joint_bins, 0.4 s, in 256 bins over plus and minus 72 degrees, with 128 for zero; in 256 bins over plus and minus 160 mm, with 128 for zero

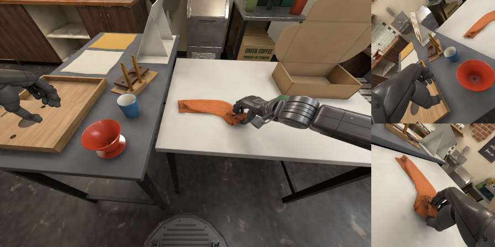R joints 92 67 -95 118 48 -40 47, 527 -220 -10, 22 9 -97, 89 38 24, 31, tips 15 24 124, 21 70 125, 4 69 125, -12 65 122, -28 74 110. L joints 82 89 -44 124 92 -80 24, 398 361 163, 0 0 -100, -98 21 0, 39, tips 15 -20 124, 21 -74 125, 4 -73 126, -13 -74 122, -27 -76 109. Torso joints 197. Base. Head 0 43. Camera 144 1 425, 63 0 -78, 0 -100 0

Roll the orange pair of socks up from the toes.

124 129 130 129 119 133 134 54 128 131 128 128 125 128 128 124 128 128 122 128 128 123 128 128 128 128 128 128 128 128 102 128 128 128 128 128 128 128 128 128 128 128 128 128 128 128 128 128 128 128 128 128
